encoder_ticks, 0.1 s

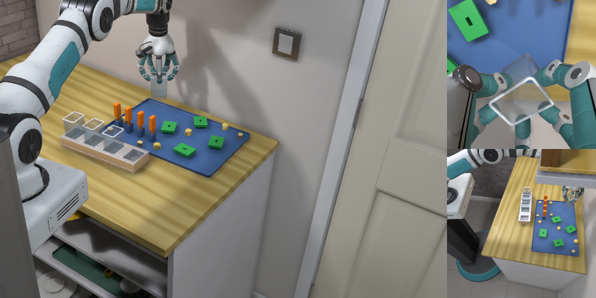R joints -4 61 46 0 70 -24, 803 51 154, 6 0 -100, 88 47 6, 40, tips 0 -29 147, 34 -11 146, 15 23 146, -15 23 146, -32 -10 146. Torso joints 739. Base. Camera -540 -639 894, 79 26 -56, 36 -93 8
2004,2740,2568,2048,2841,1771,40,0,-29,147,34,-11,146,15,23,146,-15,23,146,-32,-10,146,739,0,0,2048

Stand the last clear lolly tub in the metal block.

2014,2678,2656,2069,2822,1699,26,0,-18,142,22,-7,141,12,12,142,-12,10,141,-19,-7,141,739,0,0,2048
